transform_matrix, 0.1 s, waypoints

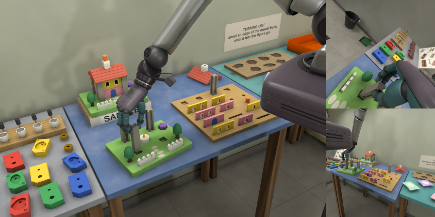R 495 291 108, 1 1 -100, 5 100 1, 18, tips 16 31 125, 24 65 125, 6 63 125, -10 42 60, -21 40 54. Base. Camera -181 748 671, 64 -56 -52, -67 -74 -4
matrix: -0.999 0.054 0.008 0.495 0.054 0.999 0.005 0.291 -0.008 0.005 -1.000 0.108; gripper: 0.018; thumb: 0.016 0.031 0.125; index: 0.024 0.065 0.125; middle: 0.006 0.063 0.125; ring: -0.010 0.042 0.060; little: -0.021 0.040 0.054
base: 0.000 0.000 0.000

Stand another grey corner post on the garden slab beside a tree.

matrix: -1.000 0.002 0.012 0.493 0.002 1.000 0.011 0.289 -0.012 0.011 -1.000 0.106; gripper: 0.004; thumb: 0.016 0.036 0.124; index: 0.023 0.062 0.124; middle: 0.006 0.061 0.124; ring: -0.010 0.042 0.059
base: 0.000 0.001 0.000
